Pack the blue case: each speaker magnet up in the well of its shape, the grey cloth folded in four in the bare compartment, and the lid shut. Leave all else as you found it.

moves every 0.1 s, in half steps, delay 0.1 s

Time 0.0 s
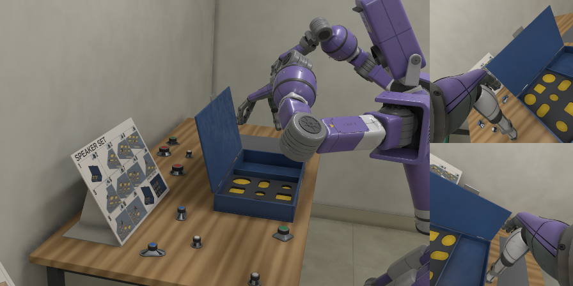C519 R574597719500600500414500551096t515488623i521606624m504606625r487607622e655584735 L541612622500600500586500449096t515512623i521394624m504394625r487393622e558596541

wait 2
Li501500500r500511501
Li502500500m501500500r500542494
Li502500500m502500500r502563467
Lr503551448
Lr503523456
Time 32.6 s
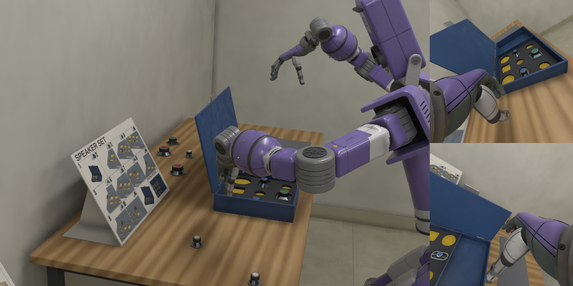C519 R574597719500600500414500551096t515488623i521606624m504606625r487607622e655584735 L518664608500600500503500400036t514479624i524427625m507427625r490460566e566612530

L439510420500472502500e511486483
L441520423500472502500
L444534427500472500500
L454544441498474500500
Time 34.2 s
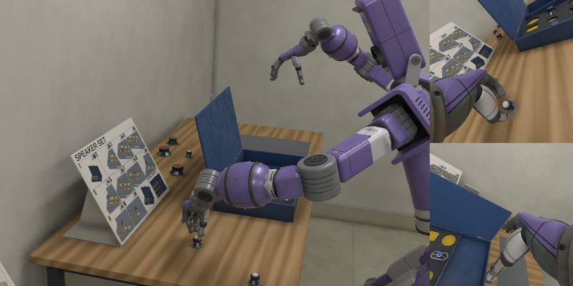C519 R574597719500600500414500551096t515488623i521606624m504606625r487607622e655584735 L496686579500600500540500409036t514479624i524427625m507427625r490460566e568617529

L500516500t500488500i500512500m500512500
L500506500t500489500i500511500m500511500
Lt500497499i500502499m500502499
Lt501490497i499503498m499502498r500499498
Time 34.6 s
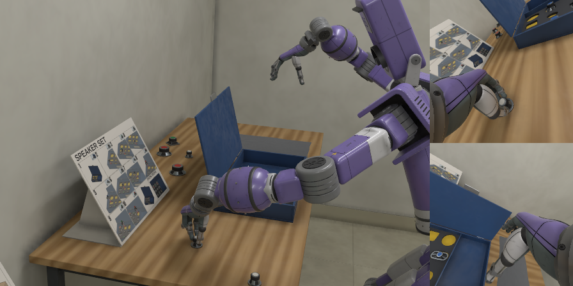C519 R574597719500600500414500551096t515488623i521606624m504606625r487607622e655584735 L496689580500600500541500409018t515470625i524437626m507438626r490460566e568619530

Lt502483494i498507497m499505497r500500497
Lt502483494m499507497r500500497
L500500500t502483494i499511497m500508497r500500497
Lt502484495r500500497
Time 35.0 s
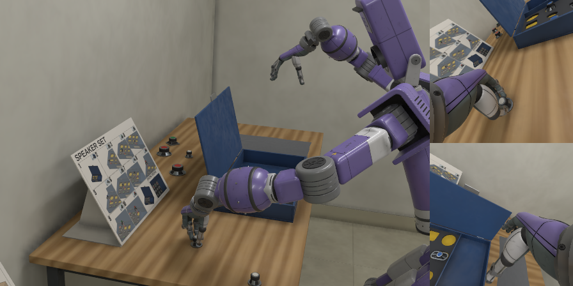C519 R574597719500600500414500551096t515488623i521606624m504606625r487607622e655584735 L496689579500600500540500409016t515468623i523436625m506437625r490460563e568619530

Lr500500497
L500496500m500508497r500499497
L500474500
L500446500r500499497
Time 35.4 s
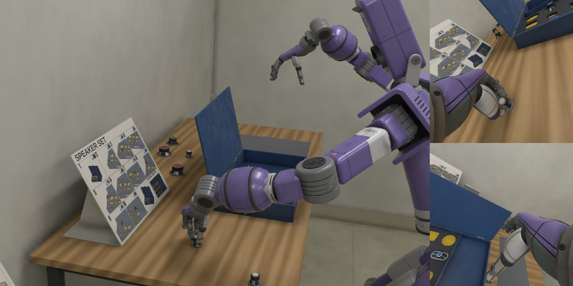C519 R574597719500600500414500551096t515488623i521606624m504606625r487607622e655584735 L496689580500600500540500409016t515468624i524437625m506437625r490459559e568619530

L503420507e505460480
L512412518500498500500
L526424540500496500500r500499499
L543448565500496500500
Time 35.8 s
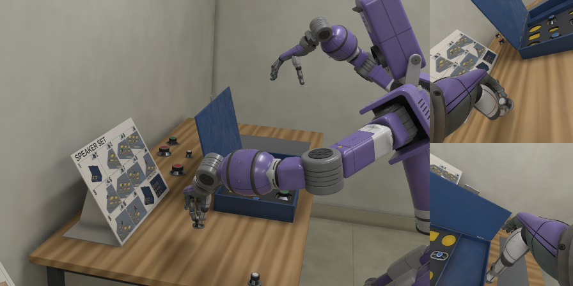C519 R574597719500600500414500551096t515488623i521606624m504606625r487607622e655584735 L497672582500600500542500409016t515468624i524437625m507437625r490458556e569611527

L552468584500494500500
L556486589500494498500
L557494591500494498500
L557494593500494500500
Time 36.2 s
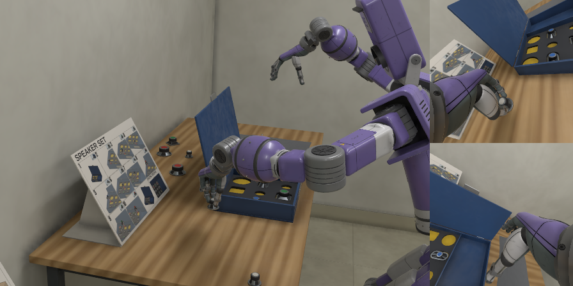C519 R574597719500600500414500551096t515488623i521606624m504606625r487607622e655584735 L509666600500600499545500411016t515468624i524437625m507437625r490457556e570609525

L557494593502494500500e480508525
L559496592502494498500
L558494589500494498500
L557494591500494500500
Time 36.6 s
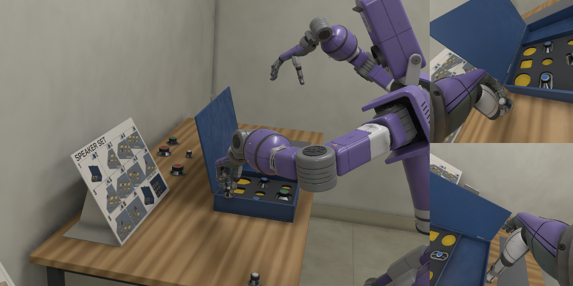C519 R574597719500600500414500551096t515488623i521606624m504606625r487607622e655584735 L520665617500600500548500412016t515468624i524437625m507437625r490457556e566611530

L557494593500494500500
L558496589500494500500
L559496592502494500500
L559496592502494500500e472524581
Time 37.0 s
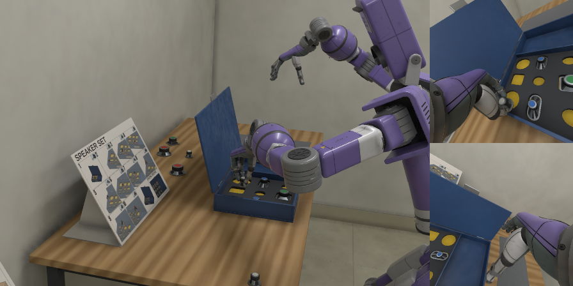C519 R574597719500600500414500551096t515488623i521606624m504606625r487607622e655584735 L534664639500600500553500415016t515468624i524437625m507437625r490457556e560617542

L559498592500492498500e473522589
L554506587500492500500
L548534576
L536560558500498500500
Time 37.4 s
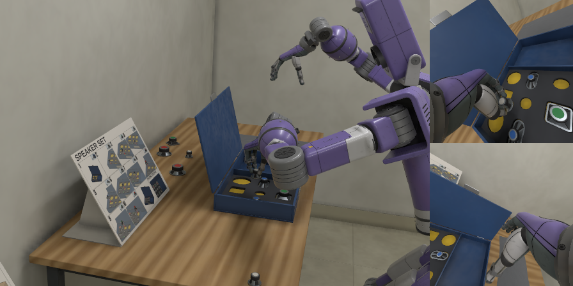C519 R574597719500600500414500551096t515488623i521606624m504606625r487607622e655584735 L544664656500600500557500418016t515468624i524437625m507437625r490457556e555623560

L522568531
L508560511
L502542500
L500526498
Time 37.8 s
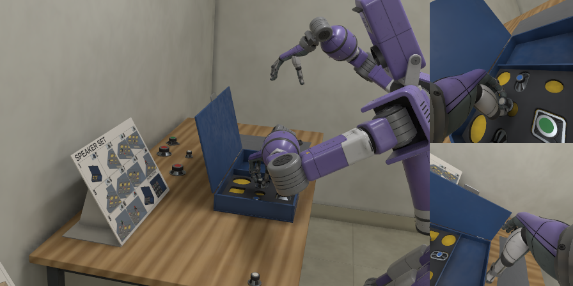C519 R574597719500600500414500551096t515488623i521606624m504606625r487607622e655584735 L550677664500600500557500418016t515468624i524437625m507437625r490457556e556631568

L500510500t503483494r500499500
L500504500
hold
hold
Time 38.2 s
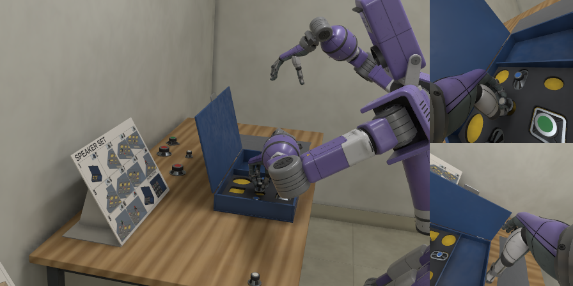C519 R574597719500600500414500551096t515488623i521606624m504606625r487607622e655584735 L550680664500600500557500418016t515468624i524437625m507437625r490457556e557633568

L500502498500498500500
L500506498500494500500
L502510498500492500500
L502510498500494500500
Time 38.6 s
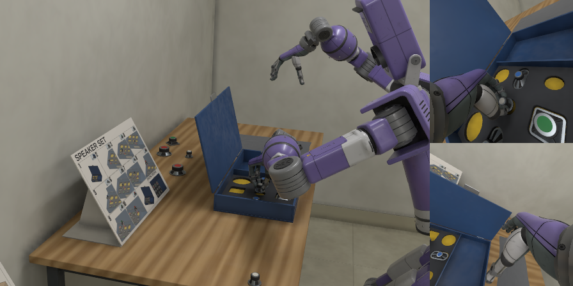C519 R574597719500600500414500551096t515488623i521606624m504606625r487607622e655584735 L550681663500600500560500420016t515468623i524436625m507437625r490456556e558634568

L502510500e500498500
L500510500
L500510500
L500512500i497511496
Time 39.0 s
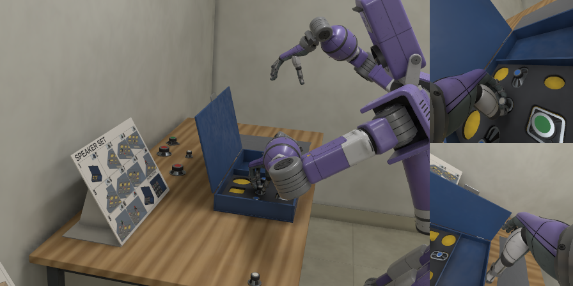C519 R574597719500600500414500551096t515488623i521606624m504606625r487607622e655584735 L550684663500600500561500421016t515468623i524436625m507437625r490456556e558634568

L500508500
L500504500
Lt501491498i499506499m500503499
Lt500499500i501500500m500499500
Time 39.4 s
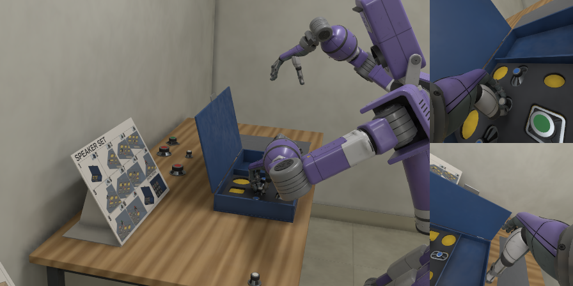C519 R574597719500600500414500551096t515488623i521606624m504606625r487607622e655584735 L550685663500600500561500421016t515468624i523436625m507438624r490456556e558635568

Lt500501500i501499500
Lt500501500i501498500m500498500
Lt500502500i500498500m500498500
Lm500498500
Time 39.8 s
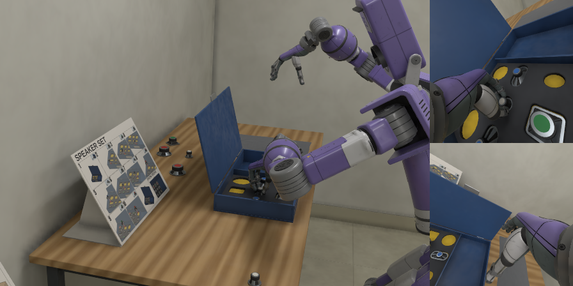C519 R574597719500600500414500551096t515488623i521606624m504606625r487607622e655584735 L550685663500600500561500421020t515470624i524434625m507436625r490456556e558635568

hold
Lt500501500m500499500r500502504
Lt500502500i500499500m500499500r500501505
Lm500499500r500501505
Lr500501505
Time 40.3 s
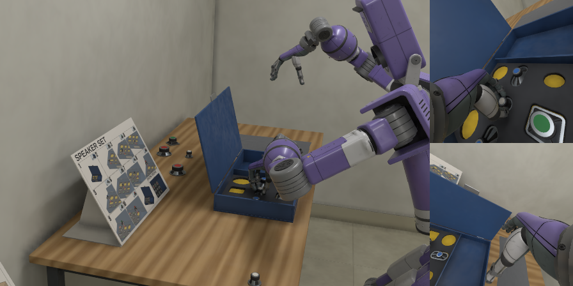C519 R574597719500600500414500551096t515488623i521606624m504606625r487607622e655584735 L550685663500600500561500421023t515472624i524433625m507434625r490458559e558635568

Lr500501504
Lr500501504
L500486500
L500460500
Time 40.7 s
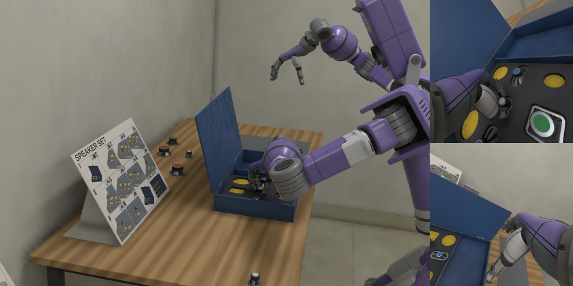C519 R574597719500600500414500551096t515488623i521606624m504606625r487607622e655584735 L550685663500600500561500421025t515473624i524432625m507433625r490459564e558635568

L498432498
L497412493
L492416475t500506500i500495500m500494500
L484432445e491454448
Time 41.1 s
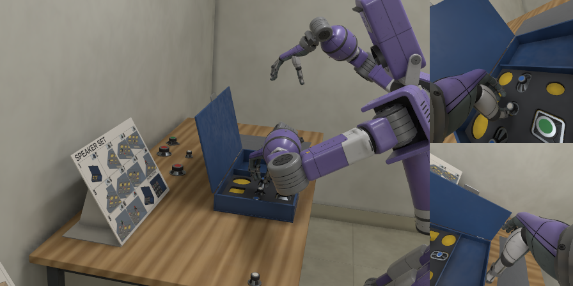C519 R574597719500600500414500551096t515488623i521606624m504606625r487607622e655584735 L550672663500600500561500421025t515473624i524432625m507433625r490459566e556630568

L474456417e502456417
L470482403e517466399
L469502394e530468393
L469506394
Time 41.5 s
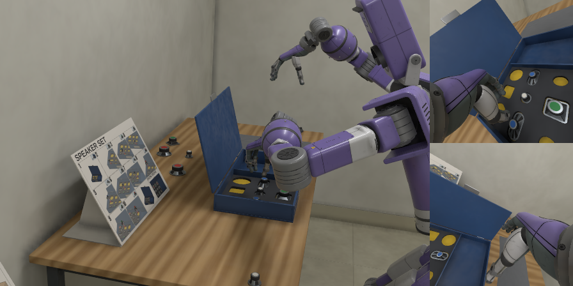C519 R574597719500600500414500551096t515488623i521606624m504606625r487607622e655584735 L545662647500600500561500421036t515479624i524428625m507427625r490459566e556621552

L467506394
L469508394
L471506395
L475506395
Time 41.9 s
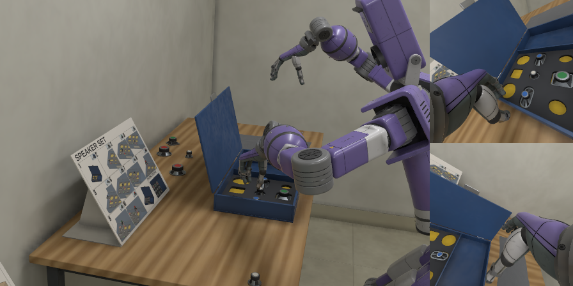C519 R574597719500600500414500551096t515488623i521606624m504606625r487607622e655584735 L538664624500600500561500421036t515479624i524427625m507427625r490459566e566613531

L479506394
L483504392
L486502391
L490502389
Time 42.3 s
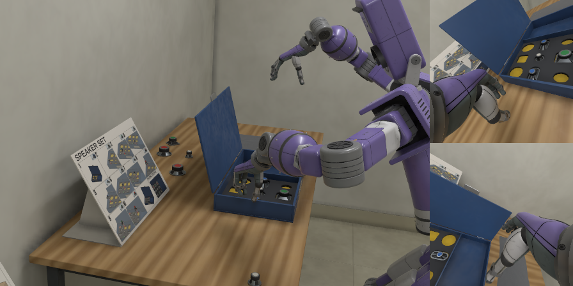C519 R574597719500600500414500551096t515488623i521606624m504606625r487607622e655584735 L534665602500600500561500421036t515479624i524427625m507427625r490459566e579601516

L495504392
L500502391e561450472
L506500392e562458477
L506500392e559464480
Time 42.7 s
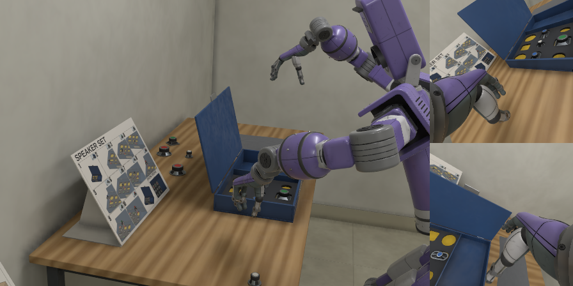C519 R574597719500600500414500551096t515488623i521606624m504606625r487607622e655584735 L532665578500600500561500421036t515479624i524427625m507427625r490459566e593589508

L508502390e557478482
L508502390
L509514396
L508532400
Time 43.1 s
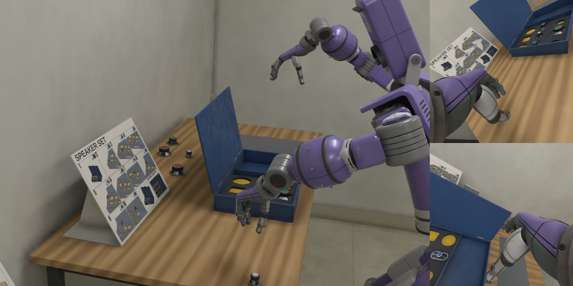C519 R574596719500600500414500551096t515488623i521606624m504606625r487607622e655584735 L534665555500600500561500421036t515479624i524427625m507427625r490459566e605584504

L508542418
L505544438498502500500
L504538460
L501526478
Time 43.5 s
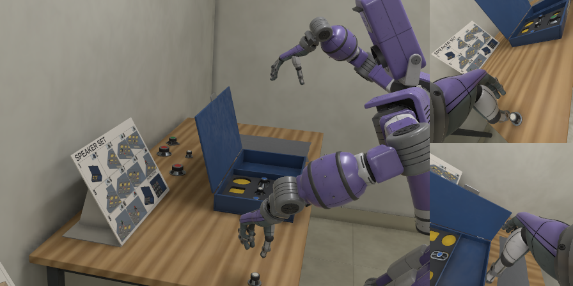C519 R574597719500600500414500551096t515488623i521606624m504606625r487607622e655584735 L535673537500600500561500421036t515479624i524427625m507427625r490459566e610588502

L499514490
hold
hold
hold
